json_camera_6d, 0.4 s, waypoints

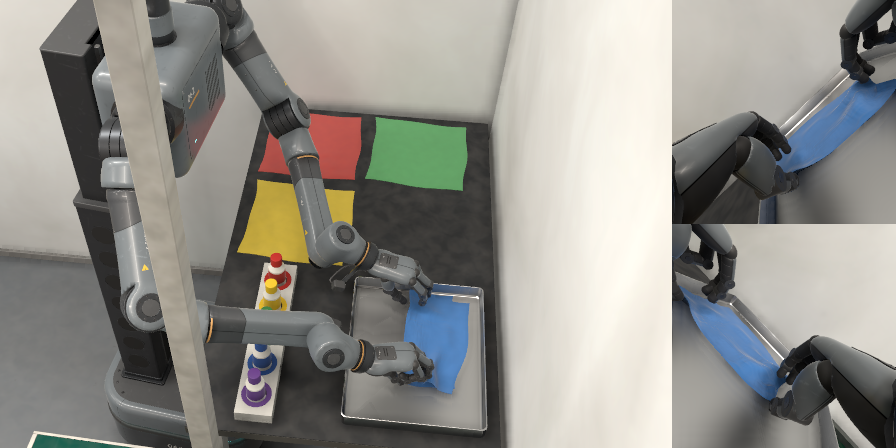R 154 312 1698, 38 64 67, 91 -36 -18, 30, tips 17 23 124, 26 69 124, 6 69 125, -13 40 67. L 169 165 1828, 39 65 66, -89 9 44, 28, tips 17 -24 124, 26 -69 124, 6 -69 125, -13 -40 66. Base. Camera 1492, 2 -68 -74
{"right": {"position": [0.154, 0.312, 1.698], "rotation": [-0.122, -0.679, 0.724, 0.915, -0.360, -0.183], "gripper": 0.030, "thumb": [0.017, 0.023, 0.124], "index": [0.026, 0.069, 0.124], "middle": [0.006, 0.069, 0.125], "ring": [-0.013, 0.040, 0.067]}, "left": {"position": [0.169, 0.165, 1.828], "rotation": [-0.220, 0.758, -0.614, -0.894, 0.095, 0.437], "gripper": 0.028, "thumb": [0.017, -0.024, 0.124], "index": [0.026, -0.069, 0.124], "middle": [0.006, -0.069, 0.125], "ring": [-0.013, -0.040, 0.066]}, "base": [0.000, 0.000, 0.000]}

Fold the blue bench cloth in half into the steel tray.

{"right": {"position": [0.177, 0.235, 1.634], "rotation": [-0.137, -0.723, 0.677, 0.988, -0.147, 0.043], "gripper": 0.030, "thumb": [0.017, 0.024, 0.124], "index": [0.025, 0.069, 0.124], "middle": [0.006, 0.070, 0.125], "ring": [-0.013, 0.040, 0.066]}, "left": {"position": [0.192, 0.091, 1.767], "rotation": [-0.234, 0.719, -0.654, -0.970, -0.126, 0.209], "gripper": 0.029, "thumb": [0.017, -0.024, 0.124], "index": [0.025, -0.069, 0.124], "middle": [0.006, -0.069, 0.124], "ring": [-0.013, -0.040, 0.066]}, "base": [0.000, 0.000, 0.000]}
